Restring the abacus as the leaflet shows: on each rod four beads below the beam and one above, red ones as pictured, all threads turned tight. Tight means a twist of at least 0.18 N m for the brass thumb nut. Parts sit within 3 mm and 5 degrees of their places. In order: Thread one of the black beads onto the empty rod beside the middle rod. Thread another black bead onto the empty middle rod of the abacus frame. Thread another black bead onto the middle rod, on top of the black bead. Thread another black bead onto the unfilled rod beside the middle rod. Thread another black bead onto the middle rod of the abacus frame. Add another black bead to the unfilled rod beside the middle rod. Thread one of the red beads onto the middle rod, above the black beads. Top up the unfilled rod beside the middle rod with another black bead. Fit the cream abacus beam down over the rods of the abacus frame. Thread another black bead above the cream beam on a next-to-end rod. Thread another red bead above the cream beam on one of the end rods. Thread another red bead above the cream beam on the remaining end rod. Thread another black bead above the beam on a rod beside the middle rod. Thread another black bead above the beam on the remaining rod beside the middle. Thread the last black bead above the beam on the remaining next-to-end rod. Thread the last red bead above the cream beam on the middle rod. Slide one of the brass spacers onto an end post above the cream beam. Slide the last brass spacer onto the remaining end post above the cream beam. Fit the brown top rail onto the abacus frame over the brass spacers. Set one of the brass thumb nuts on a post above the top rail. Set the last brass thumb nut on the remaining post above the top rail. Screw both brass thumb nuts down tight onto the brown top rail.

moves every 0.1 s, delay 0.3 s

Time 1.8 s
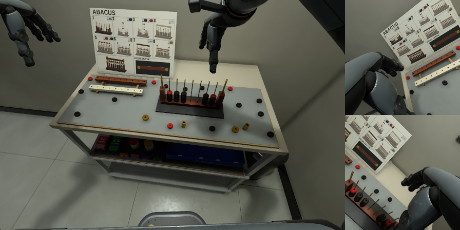C552 R526560349499600500497500600096t517487622i529606624m506607625r482607621e604547296 L416553345500600499502499400096t517513622i529394623m506393625r482393621e375552255

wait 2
Lr501511502
Lr504542495
Lr505563468
Lr504552450
Lr501524456
Lr500505478
Lr500501493
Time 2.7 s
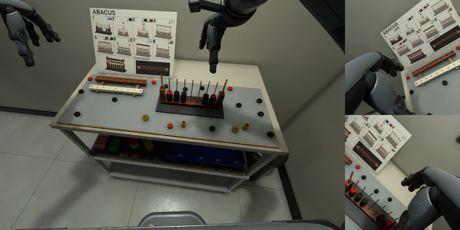C552 R526560349499600500497500600096t517487622i529606624m506607625r482607621e604547296 L416553345500600499502499400096t517513622i529394623m506393625r486436614e375552255

Lr500499495
Lr500499496
Rr501490501
Rr504458495
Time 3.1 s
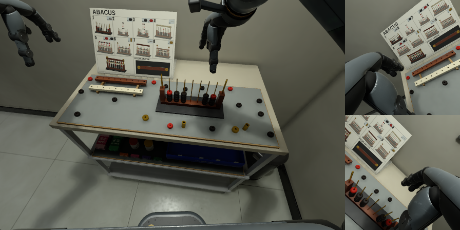C552 R526560349499600500497500600096t517487622i529606624m506607625r482607621e604547296 L416553345500600499502499400096t517513622i529394623m506393625r487461571e375552255

Rr505437468
Rr504448448
Rr501476454
hold
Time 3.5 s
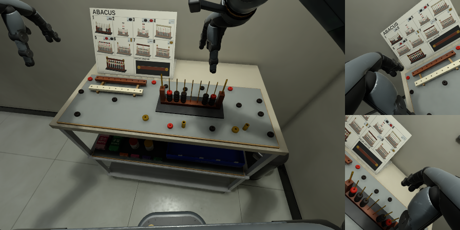C552 R526560349499600500497500600096t517487622i529606624m506607625r483591622e604547296 L416553345500600499502499400096t517513622i529394623m506393625r487460567e375552255

Rr500500492
hold
R500498500 L500498500
R500492500e500492500 L500492500e500492500
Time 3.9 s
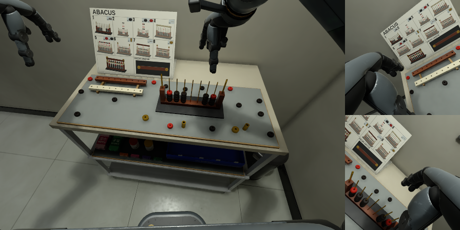C552 R526560349499600500497500600096t517487622i529606624m506607625r487540570e604547296 L416553345500600499502499400096t517513622i529394623m506393625r487460567e375552255

R500485500e500484500 L500485500e500484500
R500478499e500479500 L500478499e500479500
R500474499e499477501 L500474499e500477501
R500473500e499476501 L500473500e500476502
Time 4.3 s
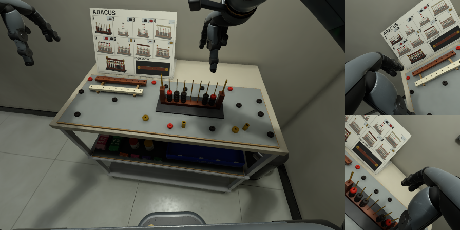C552 R526559349499600499497500600096t517487622i529606624m506607625r487540567e604547296 L416552345500600499502499400096t517513622i529394623m506393625r487460567e375551255

R500475500e500476500 L500475500e500476501
R500478500e500478500 L501478500e500477500
R500479500e500478500 L500478500e500478500
R500479500e500478500 L500478500e500478500
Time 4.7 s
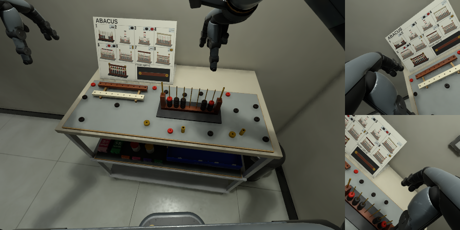C552 R526558349499600500497500600096t517487622i529606624m506607625r487540567e604546297 L416551345500600499502499400096t517513622i529394623m506393625r487460567e375551256

R501478500e501478499 L500478500e499477499
R500480499e501479499 L500481500e500479499
R500485499e501483499 L500486500e499484500
R500492500e501490500 L500492500e499490499
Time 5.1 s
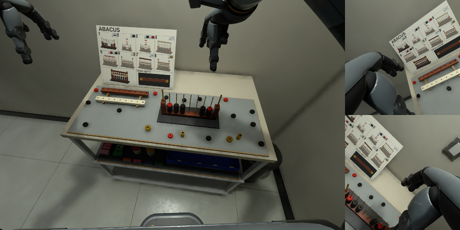C552 R526558349499600500497500600096t517487622i529606624m506607625r487540567e604546297 L416551345500600499502499400096t517513622i529394623m506393625r487460567e375551256

hold
hold
hold
hold
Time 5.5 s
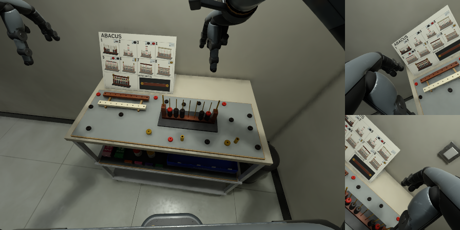C552 R526559349499600500497500600096t517487622i529606624m506607625r487540567e604547297 L416552346500600499502499400096t517513622i529394623m506393625r487460567e375551256

hold
R499500500
R497502500500499501500
R493504501499497503500
R488507502498496504500e498501502
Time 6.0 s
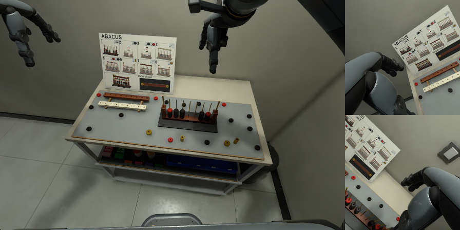C552 R526560349499600500497500600096t517487622i529606623m506607625r487540567e604547296 L416553345500600499502499400096t517513622i529394623m506393625r487460567e375552255

R484510502497495506500e499499501
R479512502497494508500e498504502
R474514502496493511500e496507503
R470516501495492513500e498506502
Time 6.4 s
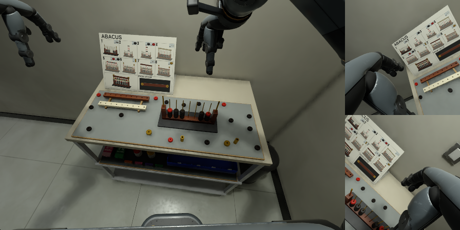C552 R523562349496600498493502600096t517487622i529606623m506607625r487540567e604548297 L416553345500600499502499400096t517513622i529394623m506393625r487460567e375552255

R467516499495493516500e499508501
R464514497493494519500e497510502
R462509494491496523500e498511501
R462499490487500529500e503511497
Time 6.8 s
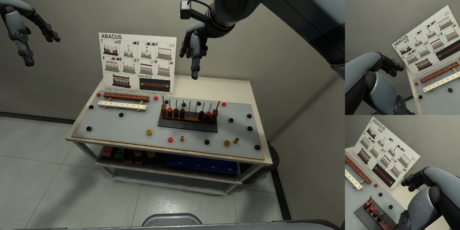C552 R511567350482598491482506598096t517487622i529606623m506607625r487540567e603550298 L416553345500600499502499400096t517513622i529394623m506393625r487460567e375552255

R465486486482505536500e507512493
R471467484475510542500e510511490
R481451484468514545500e512512487
R493440490462516546500e515511484
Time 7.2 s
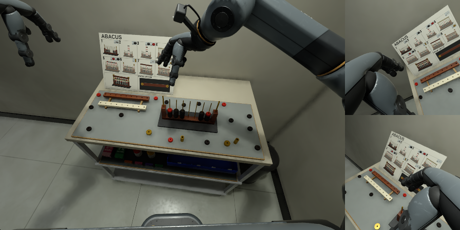C552 R494571346452584476474512596096t517487622i529606623m506607625r487540567e602554298 L416553345500600499502499400096t517513622i529394623m506393625r487460567e375552255

R505435499457517547500e516510482
R518436510454517548500e515510481
R530440521450517548500e515510480
R542451532448517547500e514508480
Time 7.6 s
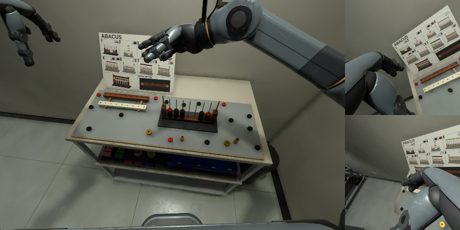C552 R484549340409524465476539589096t517487622i529606623m506607625r487540567e607558293 L416553345500600499502499400096t517513622i529394623m506393625r487460567e375551255

R552464540445517548500e514507479
R560479546443517550500e513504480
R564494548443518552500e511504482
R565509546445519553500e508505485
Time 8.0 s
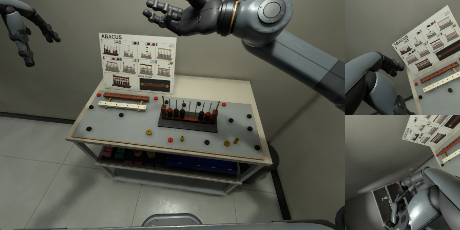C552 R496522350416445503455571555096t517487622i529606623m506607625r487540567e613561285 L416553345500600499502499400096t517513622i529394623m506393625r487460567e375552255

R563520539448520553500e506504488
R558530529452519551500e505502490
R551539520455520549500e504499493
R544545513457521548500e504497494
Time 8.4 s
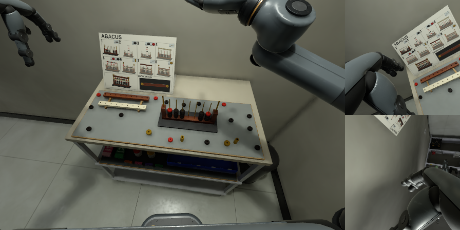C552 R526518373478437574415549517096t517487622i529606623m506607625r487540567e618562277 L416553345500600499502499400096t517513622i529394623m506393625r487460567e375552255

R536549506460521546500e503494496
R528548502463520542500e503492497
R520545498465520538500e502488500
R515541494468520535500e502485500
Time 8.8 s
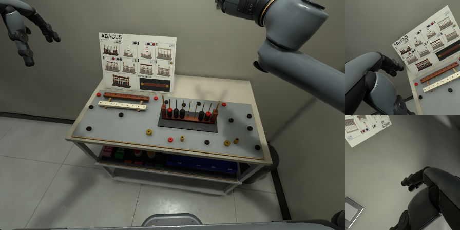C552 R550536384529504596405493529096t517487622i529606623m506607625r487540567e620562274 L416553345500600499502499400096t517513622i529394623m506393625r487460567e375551255

R512537490471520531500e502486499
R510532488474520527500e501488500
R509527486476520523500e501487500
R507523485478519520500e501490499
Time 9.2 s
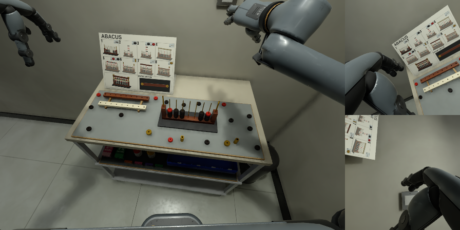C552 R560559382533567566431469566096t517487622i529606623m506607625r487540567e621557273 L416553345500600499502499400096t517513622i529394623m506393625r487460567e375551255

R505518486481517517500e501490499
R504514487484515514500e501491501
R503512488486513511500e500494499
R502509490489511508500e500494500
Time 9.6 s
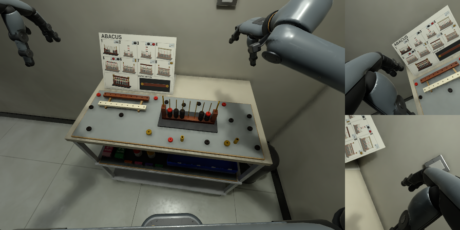C552 R563573375517594528465479591096t517487622i529606623m506607625r487540567e622553273 L416553345500600499502499400096t517513622i529394623m506393625r487460567e375551255

R502506492492508506500
R501504494494506504500
hold
R500501499
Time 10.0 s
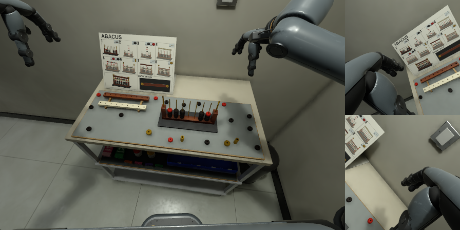C552 R564578369504600506487495599096t517487622i529606623m506607625r487540567e622549273 L416553345500600499502499400096t517513622i529394623m506393625r487460567e375551255

R500500499500500500500
hold
hold
R498502502500497500500t500503501i500497501m500497500 L499504502t500497501i500503501m500503500
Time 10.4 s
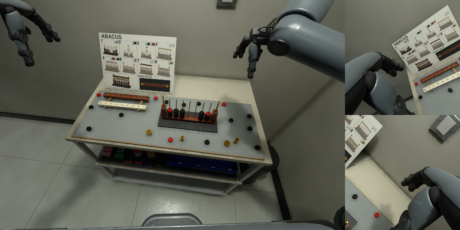C552 R564579367500600500493500600096t517487622i529606623m506607625r487540567e622549273 L416553345500600499502499400096t517513622i529394623m506393625r487460567e375551255

R496506504500494500500t500508502i499492501m500491500 L496512507500501500500t500492502i499508501m500509500
R493515507500491500500t500512502i499489501m500488500 L492526513t500488502i499511501m500512500
R490523509500488500500t500511501i499488500m500488500 L489539518500502500500t500489501i499512500m500512500
R488528510500485500500t500511500i499489500m500488500 L488547520500503500500t500489500i499511500m500512500
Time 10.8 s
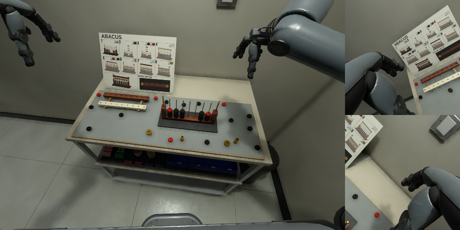C552 R564580367500600500491500600096t517488622i529605624m506606625r487540567e622549273 L416553346500600499502499400096t517512622i529395624m506394625r487460567e375552256

R488528510500485500500t500509500i499488500m500488500 L487549521t500491500i499511500m500512500
R489527510500485500500t500510500i499488500m500488500 L487549521501502500500t500490500i499512500m500512500
R489526510501485500500t500511500i499489500m500488500 L487548520501503500500t500489500i499511500m500512500
R489528509500486500500t500510500i499489500m500488500 L487549520t500490500i499511500m500512500
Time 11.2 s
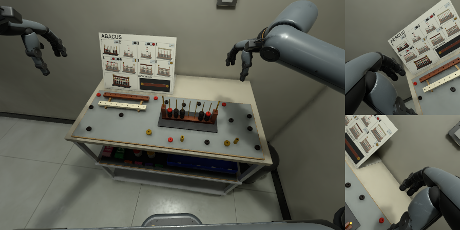C552 R559588371500600500474500597073t517501624i528590625m506592625r487540567e620554275 L411568353500600499499499400073t517499624i528410625m506408625r487460567e375558255

R489527509500486500500t500509500i500495500m500495500 L487549521500502500500t500491500i500505500m500505500
R489527510501485500500t500504500i500499500 L488549521501502500500t500501500i500501500
R489528510501485500500t500508499i500494499m500495499r500501499 L488549521501502501500t500492499i500506499m500505499r500500499
R489528510500486500500t500500499i500498500m500497500r500501500 L487549521501503501500t500499500i500502500m500502500r500499500
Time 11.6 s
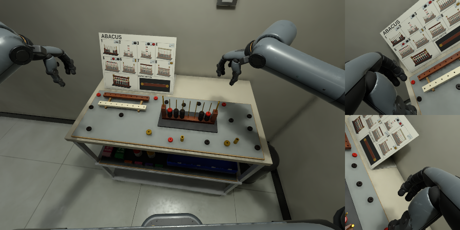C552 R555600375500600500453500588046t517514624i526576625m506576625r487540567e617561280 L406589362500600499496499400046t517486624i526424625m506424625r487460567e377567255

R489527510500486500500t500504500i500498500m500498500 L487548522501503500500t500495500r500500501
R489526510500485500500t500501500i500501500e485510514 L487548521501502500500t500490498i500504499m500504499r500500499
R489527510500485500500t500501500i500501500e484509514 L487548521501502500500t500498500i500499500m500499500r500501500
R489527510501486500500e482510515 L488546520501502500500i500499500m500499500
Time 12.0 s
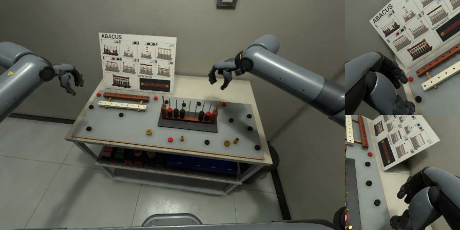C552 R550613379500600500435500576033t517521623i526571624m506571624r487540566e612567285 L400611371500600499492499400035t517480624i526429624m506429624r487460566e380575259

R488528510500486500500 L489543519501502500500r500500501
R489527510500485500500 L492532513
R489527509501485500500 L495522508
R489526509501486499500 L498510504
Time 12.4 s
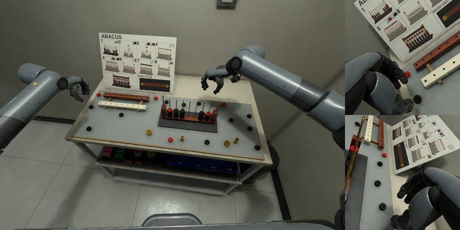C552 R545625383500600500419500559034t517521623i526572625m506572624r487541567e605571291 L395632379500600499488499401032t517477623i526429624m506428624r487460566e387583266

R490525509500486499500
R492520507500490500500
R495516504500494500500
R499509501 L500500499
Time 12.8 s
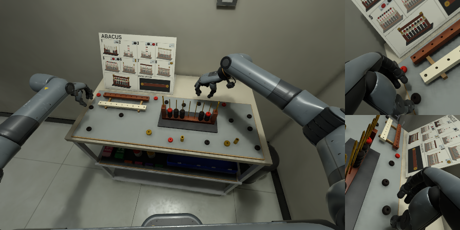C552 R540637387500600500408500540034t517521623i526572625m506572624r487541567e593576298 L392643383500600500487500401034t517478624i526428624m506428624r487460567e391586271

R500502500
R501499500501500500500
hold
hold
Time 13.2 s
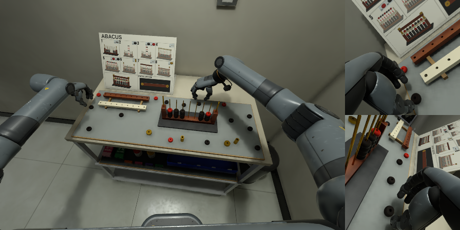C552 R537644389500600499405500530034t517521623i526572625m506572624r487541567e585578302 L393643384500600500487500401034t517478624i526428624m506428624r487460567e391586271

R499508498t500502500i500497500m500497500
R498516496t500505500i500495500m500495500
R499521496m500495500
R500520498t500504500i500495500m500495500
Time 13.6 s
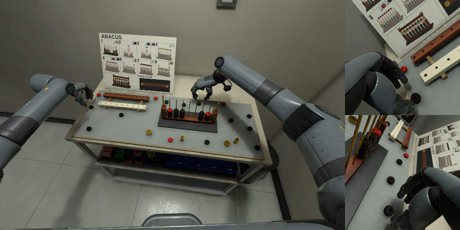C552 R537644390500600500405500530034t517521623i526572625m506572624r487541567e585578302 L392643383500600500487500401034t517478624i526428624m506428624r487460567e391586271

R499515499t500504500i500495500m500495500
R500509500i500495500m500495500
R500504500t499504500i500495500m500495500
Rt499504500i500495500m500495500
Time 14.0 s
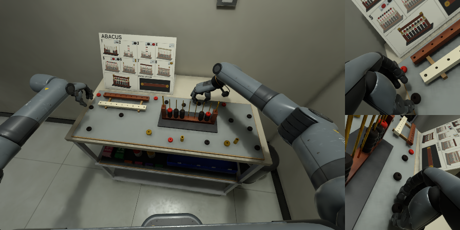C552 R537652388500600500405500530024t517526623i525567625m506566625r487541567e583581302 L392643383500600500487500401034t517478624i526428624m506428624r487460567e391586271

Rt500499500i499494500m500500499
Rt500504499i500498499m500499499
Rt500506499m500498499r500500497
Rt500508499i500499499m500497500
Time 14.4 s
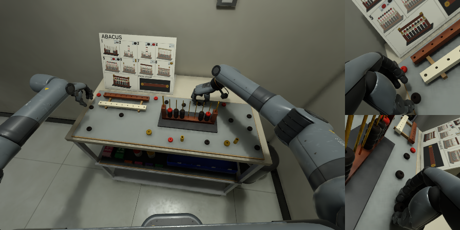C552 R537653389500600500405500530018t517527624i525562625m506561625r487541567e582582302 L393643384500600500487500401034t517478624i526428624m506428624r487460567e391586271

Rt500507499r500500497
Ri500497499m500497499r500500497
hold
hold
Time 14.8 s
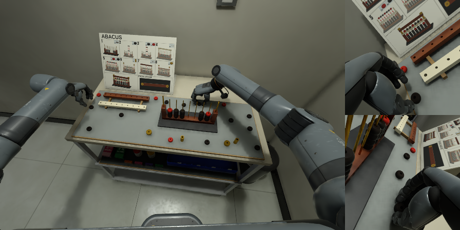C552 R537653389500600500405500530017t517528624i525562625m506561625r487541565e582582302 L393643384500600500487500401034t517478624i526428624m506428624r487460567e391586271

hold
R500502500
R500495500500501500500r500501499
R500486499500503500500 L500500501
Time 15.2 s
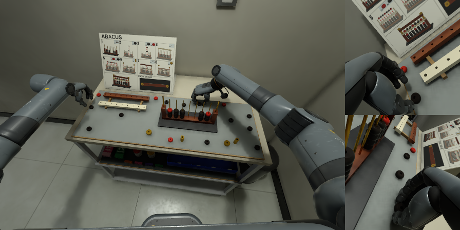C552 R537653389500600500405500530017t517528624i525561624m506561625r487541562e582582302 L393643384500600500487500401034t517478624i526428624m506428624r487460567e391586271

R499479496500508500500e522493493
R499477493500513500500
R498478491500516501500
R497478491500517501500
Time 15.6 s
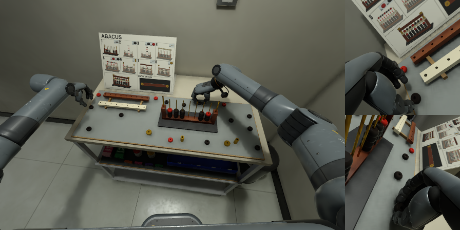C552 R536651388500600500405500532017t517528624i525561624m506561625r487542561e585581301 L392643383500600500487500401034t517478624i526428624m506428624r487460567e391586270

R497479491500518501500
R496478492500518501500
R496479491499518500500
R496478491500518500500
